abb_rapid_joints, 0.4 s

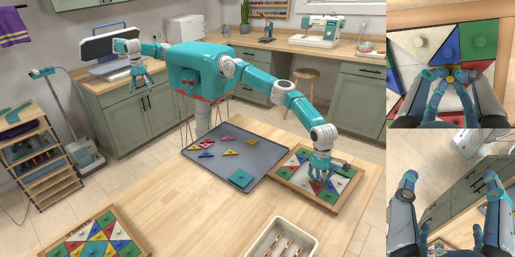R joints 105 35 -69 89 109 -98 -11, 417 -40 297, 0 0 -100, 0 100 0, 126, tips 0 -73 123, 72 0 123, 0 72 123, -72 0 123. L joints 11 81 -12 34 -98 75 -14, 244 860 38, 2 16 -99, 81 57 10, 11, tips 0 12 123, 12 0 123, 0 -13 123, -12 0 123. Torso joints 515. Base. Camera 1013 979 766, -56 -61 -56, -69 72 -10
T_ROB_R: MoveAbsJ [105.5,34.8,-69.5,89.2,109.1,-97.8,-11.1], vmax, fine, tool0;
T_ROB_R: g_MoveTo 126.1;
T_ROB_R: Set_thumb [0.0,-72.6,123.2];
T_ROB_R: Set_index [72.4,0.0,123.3];
T_ROB_R: Set_middle [0.0,72.4,123.3];
T_ROB_R: Set_ring [-72.4,0.0,123.3];
T_ROB_L: MoveAbsJ [11.1,81.5,-11.9,34.4,-98.4,74.8,-14.0], vmax, fine, tool0;
T_ROB_L: g_MoveTo 11.5;
T_ROB_L: Set_thumb [0.0,11.6,122.9];
T_ROB_L: Set_index [12.5,0.0,123.0];
T_ROB_L: Set_middle [0.0,-13.3,123.1];
T_ROB_L: Set_ring [-12.4,0.0,122.7];
Set_torso [515.5];
Set_base [0.0,0.0,0.0];

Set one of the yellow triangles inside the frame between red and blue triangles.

T_ROB_R: MoveAbsJ [105.5,34.6,-69.5,88.9,109.1,-97.8,-11.2], vmax, fine, tool0;
T_ROB_L: MoveAbsJ [14.0,80.1,-13.1,31.1,-99.6,74.4,-15.9], vmax, fine, tool0;
T_ROB_L: g_MoveTo 0.0;
T_ROB_L: Set_thumb [0.0,9.6,122.0];
T_ROB_L: Set_index [9.3,-1.0,121.7];
T_ROB_L: Set_middle [0.0,-10.0,121.9];
T_ROB_L: Set_ring [-8.9,-1.0,121.2];
Set_base [0.1,0.0,0.0];
